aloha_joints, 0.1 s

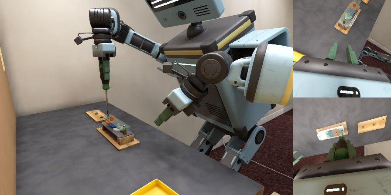R joints 148 19 -100 88 -65 91 58, 509 -63 228, 2 0 -100, 16 -99 0, 29. L joints 98 80 -64 139 -87 54 -3, 409 209 126, 32 -58 -75, -87 -49 1, 30. Torso joints 361. Base. Camera 658 641 322, -41 -88 -25, -91 42 -2
[1.715, 1.394, -1.119, 2.427, -1.521, 0.941, -0.051, 0.27, 2.584, 0.338, -1.737, 1.542, -1.132, 1.583, 1.013, 0.26, 0.361, 0.000, 0.000, 0.000]

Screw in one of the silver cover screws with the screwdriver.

[1.712, 1.394, -1.122, 2.426, -1.525, 0.939, -0.051, 0.27, 2.544, 0.347, -1.686, 1.544, -1.166, 1.612, 0.573, 0.01, 0.362, 0.000, 0.000, 0.000]
